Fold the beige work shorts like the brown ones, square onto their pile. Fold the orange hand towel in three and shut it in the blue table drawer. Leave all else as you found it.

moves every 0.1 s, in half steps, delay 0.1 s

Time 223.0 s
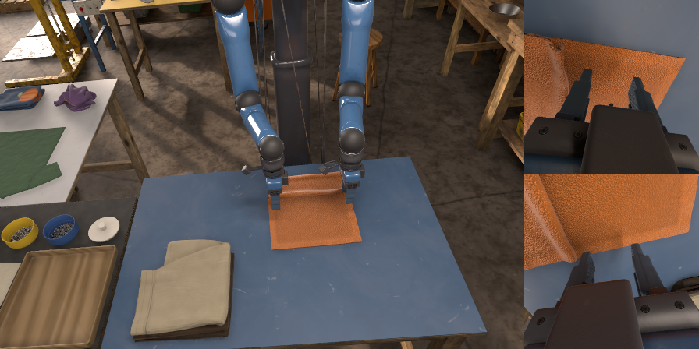C545 R488752465500600491505491401050e467704546 L549752468501600490505490401050e560704552

hold
R501498503498500499500
hold
hold
hold
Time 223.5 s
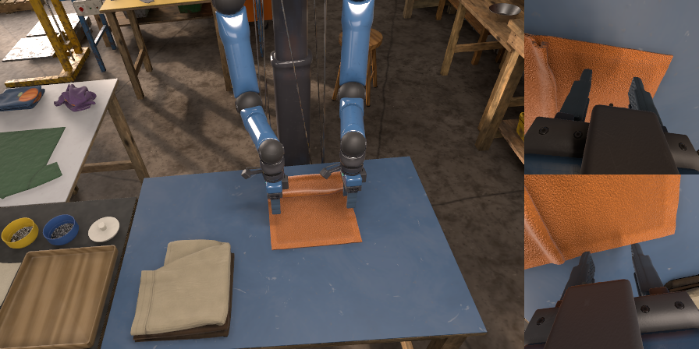C545 R488752463500599490505490401050e467704546 L550752466500599490505490401050e560704551

hold
R499500497 L498500499
L498500499
hold
hold
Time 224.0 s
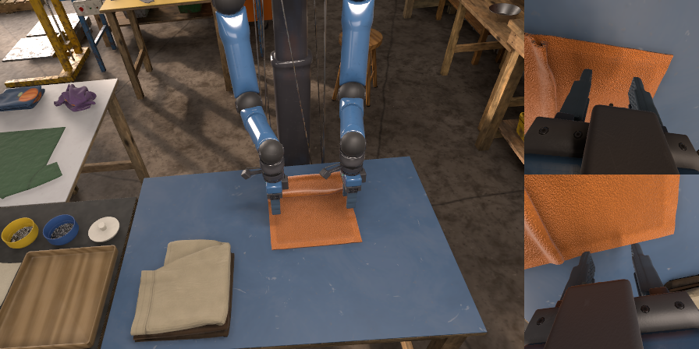C545 R488752463500599490505490401050e467703545 L549752466500599490505490401050e560704551

R500500532499500502497 L495500533498500499497
R502500564497500501494 L490500564497500501494
R502500579 L489500577
R501500576498500499492 L490498575498500499492
R501502573 L492502572498500499500
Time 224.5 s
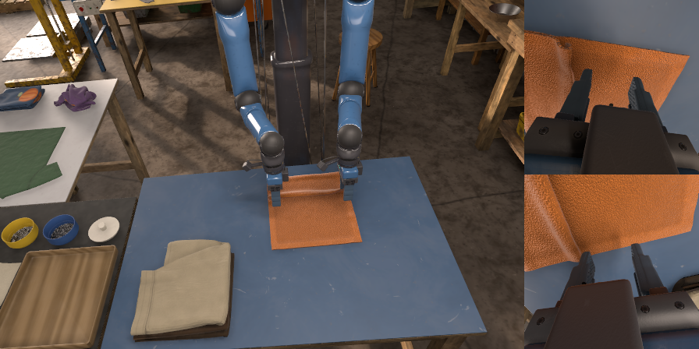C545 R488752476500599488505488401050e464708560 L547752479500599488505488401042e562708565

R499506569 L493504568
R497508568500500500500 L494508569
R496510570 L495510572
R497514573 L497514573
R497518573 L498518571
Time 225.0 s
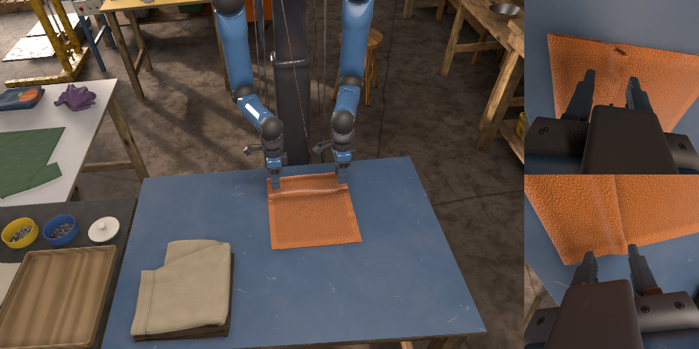C545 R488754493500599487505487401042e460711574 L546754496501599487505487401042e564711580

R496522560 L496522560
R497524544 L496524545
R498528528 L499526530
R499530519 L500528517
R499530512 L500530510
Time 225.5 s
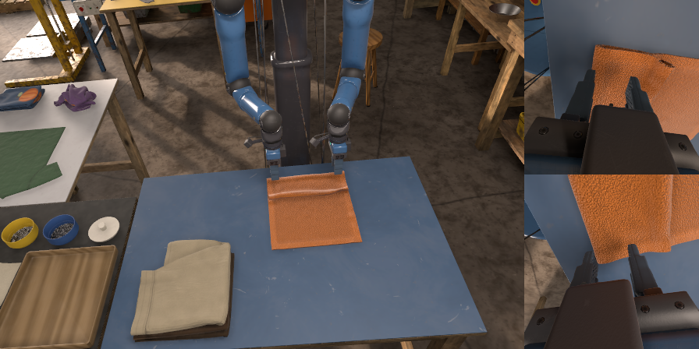C545 R487761508500599487505487401042e454710588 L545760512501599487505487401042e568710595

R500526507 L500528507
R499524504 L499524504
R501520503 L499520502
R500516500 L500516500
R500512500 L500512500
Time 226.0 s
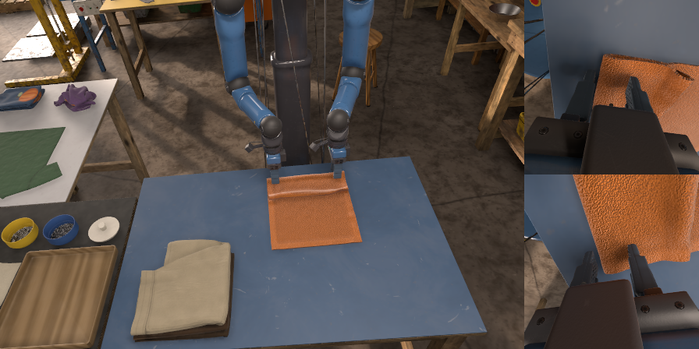C545 R487767510500599488505488401042e453710589 L545767513501599488505488401042e569710596

R500506500 L500506500
hold
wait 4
L500498500
R499498502
hold
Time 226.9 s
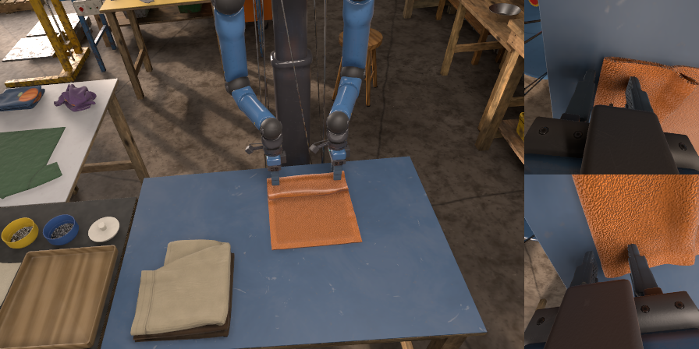C545 R487769510500599488505488401042e453710590 L545768513501599488505488401042e569710596

hold
hold
L500500500
R501502498 L500502500
R501504498 L500504500
R500504500
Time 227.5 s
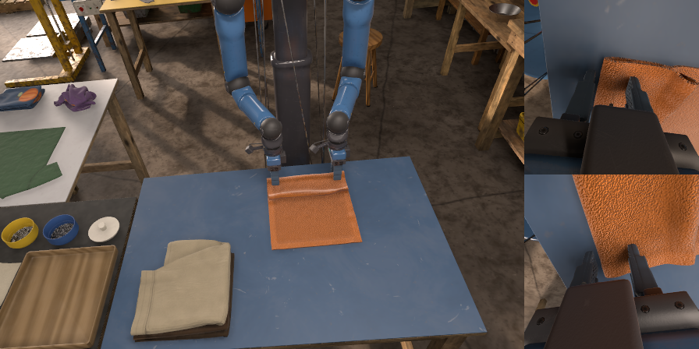C545 R487769510500599488505488401042e453710590 L545769513501599488505488401042e569710596

R500504500
L500502500
hold
R500502500 L500502500
R498502499500500500493 L501502498500500500493
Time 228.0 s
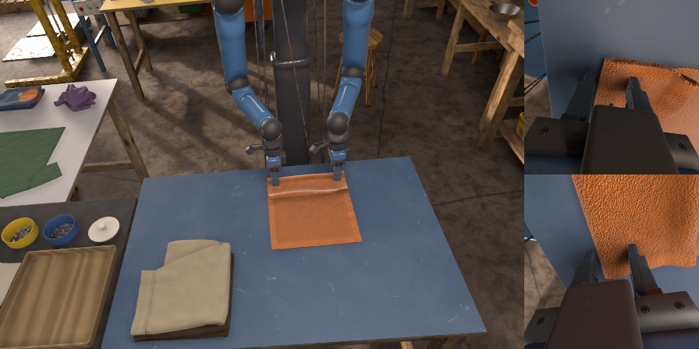C545 R487769510500599487505487401042e453710590 L545769513501599488505487401042e569710596

R499502497 L501502496
R502502494500500500486 L499500494500500500486
R500500493 L500500493
R500500493500500500481 L502500494500500500479
R500502493 L502500494
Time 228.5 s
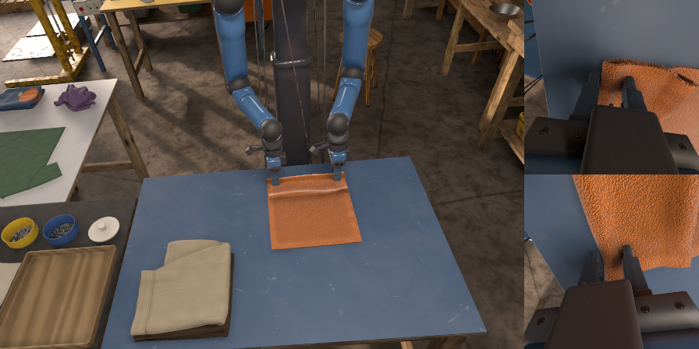C545 R487769508500599487505487401021e454710589 L545769511501599487505487401022e568710595

R502504494502500501492 L501502496500500500492
R502502494 L500504493
R500502493500500500493 L501502491500500500492
R501504488500500500493 L501502488500500500492
R500504490 L502504489500500500494
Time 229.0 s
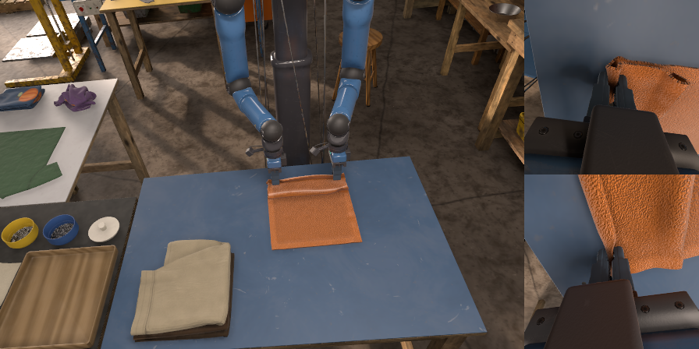C545 R487769507500599487505487401008e454710587 L545769510501599487505487401011e568710594

L502504494500500500494
L501504498501500498495
L500504500501500498495
hold
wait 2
R499500497501498498500 L501500498502500501500
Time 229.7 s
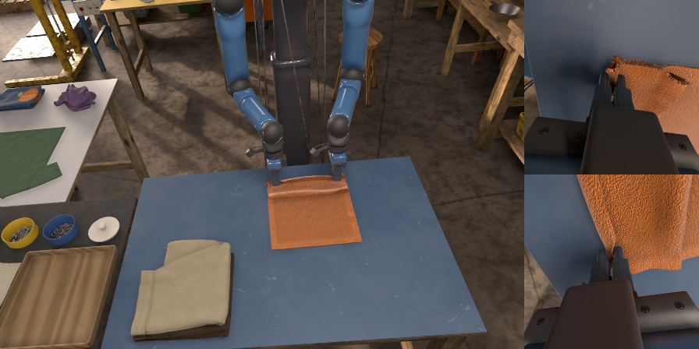C545 R488769506500599487505487401008e455710586 L545769509501599487505487401008e568710593

R498496496 L501494498
R499486494500500500500 L502484497
R499474494497500501500 L501474496498498499500
R499460494496500499500 L501462496496498499500
R499452494494500501500 L501452496496500499500
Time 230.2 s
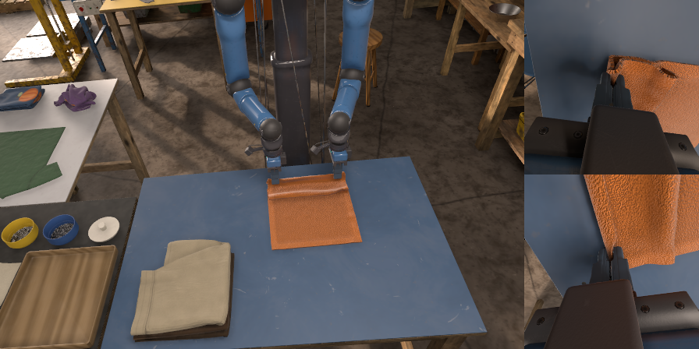C545 R487765505501599486506486401007e455711586 L545765508501599486506486401005e568710593

R500444493493500500500 L500444493493500500500
R501438491491500499500 L500440490493500500500
R501432488491500499500 L502434489493500500500
R502430487493500500500 L502428487491500499500
R502430487492500502500 L501430488491500499500
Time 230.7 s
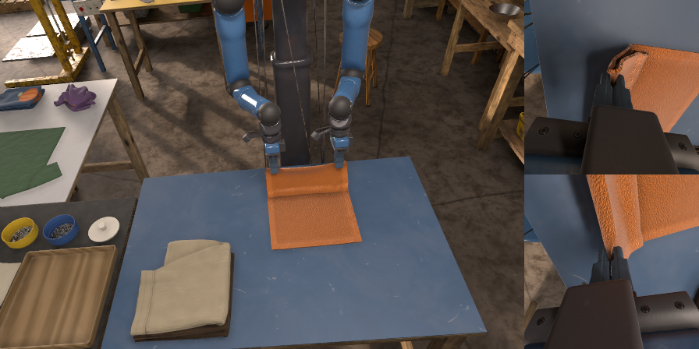C545 R487748503502598479506479402007e455710586 L546748506501598480506480402005e567710592

R501434488490500500500 L501434488491500499500
R500438490491500499500 L501436488491500499500
R501440488493500500500 L501440488493500500500
R501442488493500500500 L501442488493500500500
R501448488493500500500 L501448488493500500500
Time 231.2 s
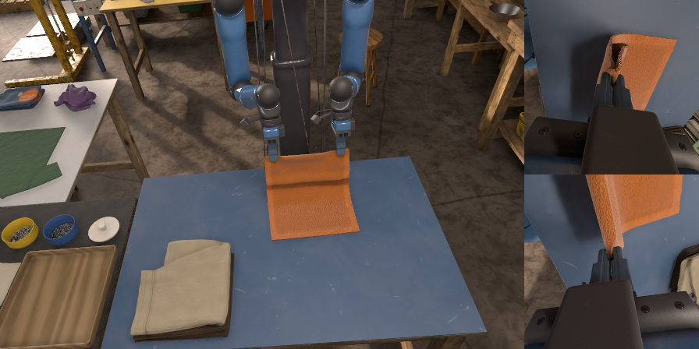C545 R488729499502596471506470405007e458711580 L546729502501596471505471404005e566711586

R500456486493500500500 L502456487493500500500
R501464484493500500500 L501464484494500498500
R502474479 L502474479496500499500
R501482474 L501482474
R501488467 L501488467
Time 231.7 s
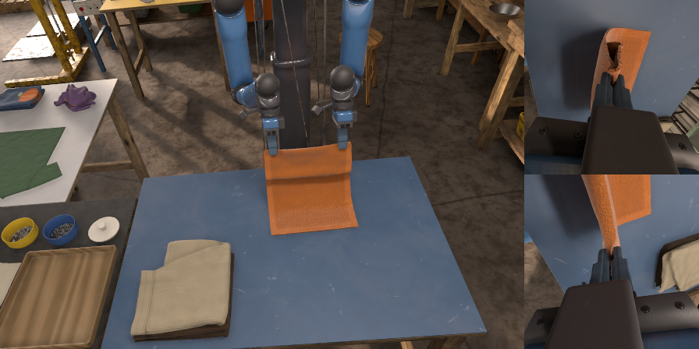C545 R488720495502594466506466406007e460711575 L546720498501594466505466406005e564711581

R500492464 L502492465
R501496477 L501496477
L501498491498500499500
hold
hold
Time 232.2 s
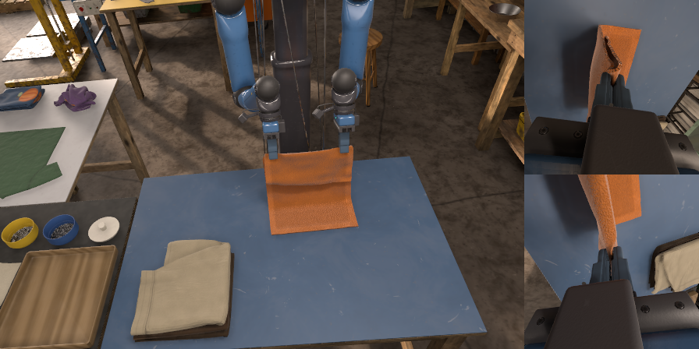C545 R488719488502594466506466406007e462710568 L546719491501594466505466406005e562710574

hold
hold
hold
L500500500
hold
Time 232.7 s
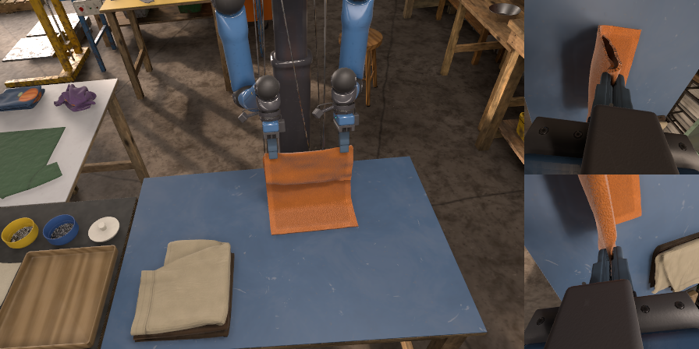C545 R488719489502594466506466406007e462710569 L546719492501594466505466406005e562710574

hold
hold
hold
hold
hold
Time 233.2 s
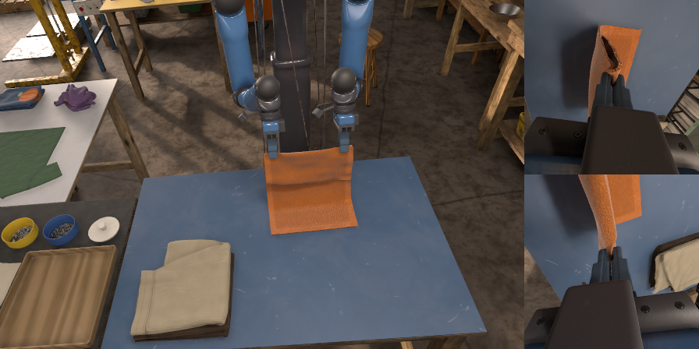C545 R488719489502594466506466406007e462710569 L546719492501594466505466406005e562710574

hold
hold
hold
hold
hold
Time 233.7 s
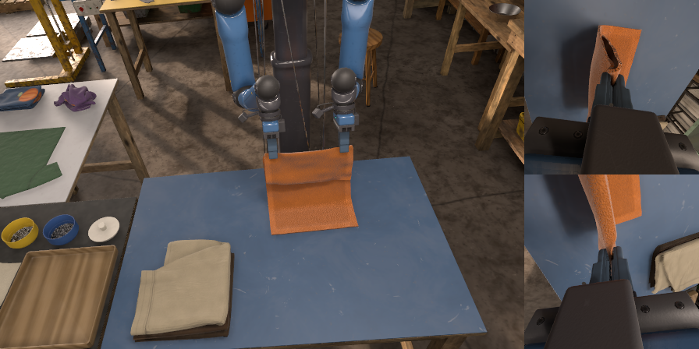C545 R488719489502594466506466406007e462710569 L546719492501594466505466406005e562710574

R499498497 L499498497
R501496481 L501496481
R503494463502502501500 L502496465503500499500
R503496453 L503496456
R503498453503502499500 L503498453503500499500
R502500455503500499500 L502498455503500499500
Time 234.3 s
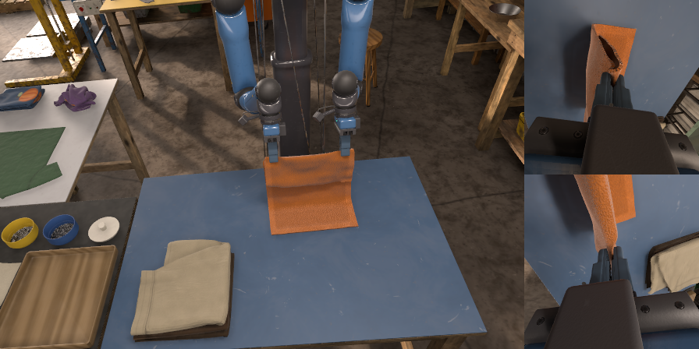C545 R489718481501595467505467406007e465708560 L547718484502595468505468405005e561708565

R500500457503500499500 L503500456503500499500
R502502458503500499500 L502502458503500499500
R504502459503500499500 L501504460503500499500
R502502475 L502502475
L501500491
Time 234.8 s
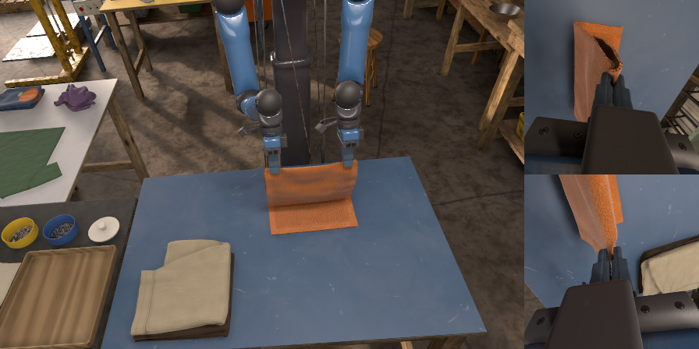C545 R489719470502595470505470405007e467706551 L547719473502596471505471405005e559706556

R499498502
L499498504
hold
R500500500 L500500500502500501500
hold
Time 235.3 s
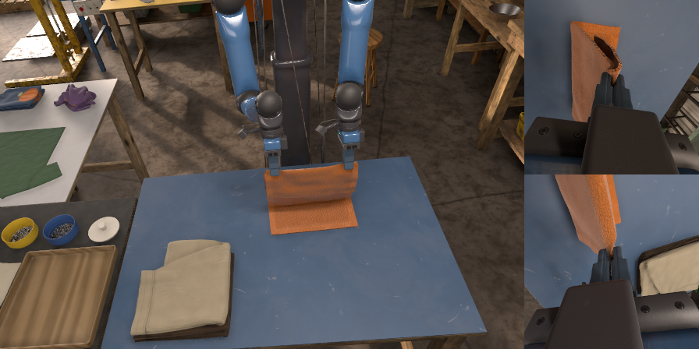C545 R489719469502595470505470405007e467705550 L547719472502596471505471405005e559705556

hold
hold
L501498503
hold
hold
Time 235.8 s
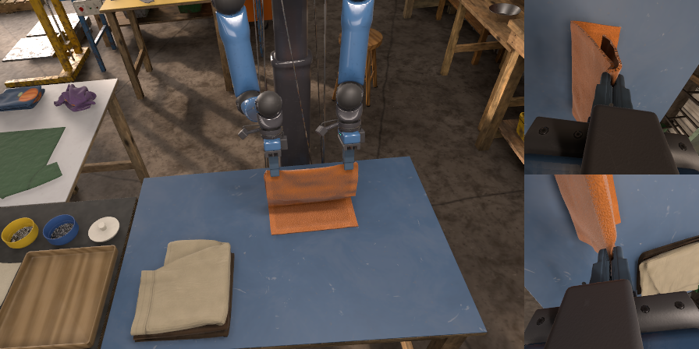C545 R489719469502595470505470405007e467705550 L547719472501596471505471404005e559705555

R500500500502500501500
hold
hold
hold
R499498502
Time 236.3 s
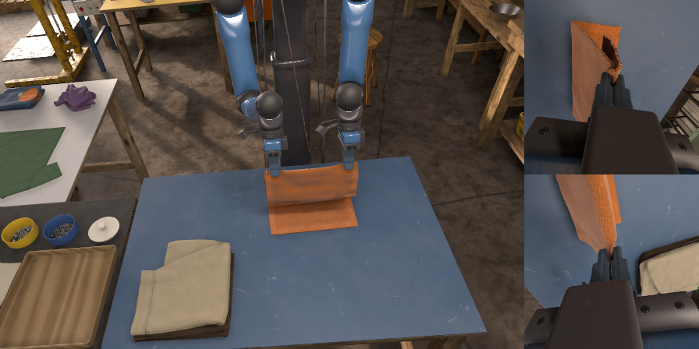C545 R489719469501596471505471404007e467705550 L547719472501596471505471404005e559705555

hold
hold
hold
hold
hold
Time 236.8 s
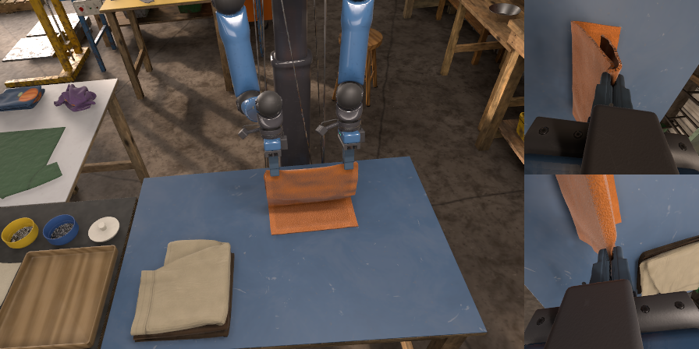C545 R489719469501596471505471404007e467705550 L547719472501596471505471404005e559705555

R499510516 L499510519
R499520530503500499500 L497520537503500499500
R499524538 L498524542
R498526535504500501500 L497526539504500501500
R499528530 L498528535
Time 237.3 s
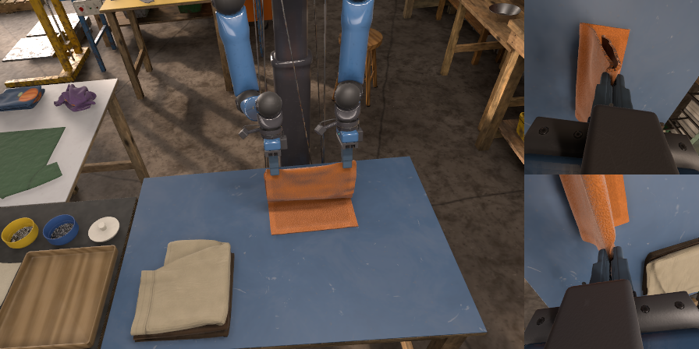C545 R489722474502596472505472404007e466707555 L547722478502596472505472404005e560707561

R499528526504500501500 L499530530504500501500
R499532526504500501500 L499530526504500501500
R499532526506500502500 L498532525506500502500
R499532523507500500500 L499534523507500500500
R499532516507500500500 L499532516507500500500
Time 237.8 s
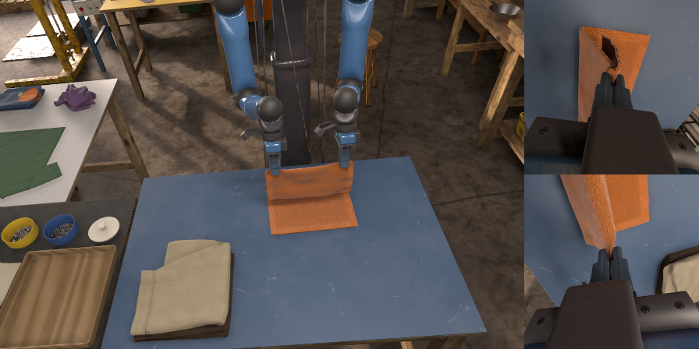C545 R489732482501597477505477403007e463709564 L546732487501597477505477403005e562710571

R499532504507500500500 L499530504509500501500
R500530493509500501500 L502530494509500501500
R500528486510500500500 L502530487510500500500
R501528481510500500500 L501530481510500500500
R501532474509500501500 L502530472509500501500
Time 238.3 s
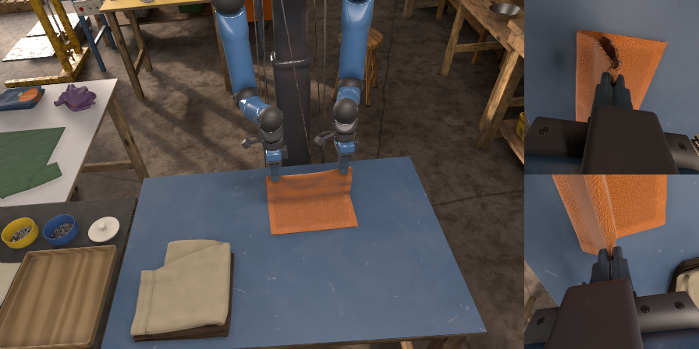C545 R489740482501599484505484401007e464709562 L547740487501599485505485401005e562709570

R502532465509500501500 L502532465512500501500
R501534460512500501500 L502536458512500501500
R503538453512500501500 L503538453512500501500
R504540452512500501500 L504538452512500501500
R502538451512500501500 L502538451512500501500
